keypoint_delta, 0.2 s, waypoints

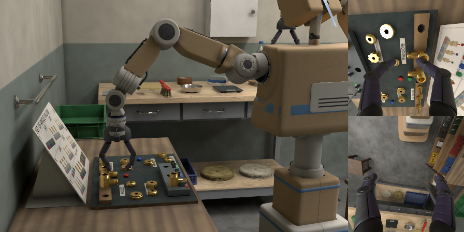R 503 156 1961, 0 100 0, -95 0 -30, 126, tips 0 -74 146, 0 74 147. L -186 505 1390, 1 100 0, -99 1 -15, 45, tips 0 31 146, 0 -31 147. Base. Camera 609, 0 23 97, 100 -1 0

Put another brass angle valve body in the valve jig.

R500500500 L466504501493499499502501500t500500500i500500500 B500500500
